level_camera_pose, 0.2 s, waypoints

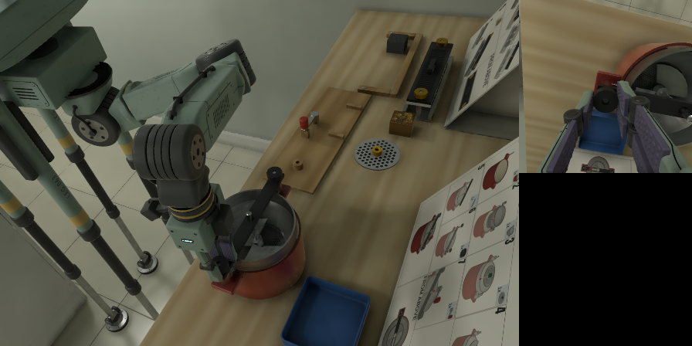R -160 571 366, 0 100 -1, 25 0 97, 28. Base. Camera 728, -11 71 69, 99 16 0
R460643341500600499525500597028 B500500500

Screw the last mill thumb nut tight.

R460643342500600500568500573019
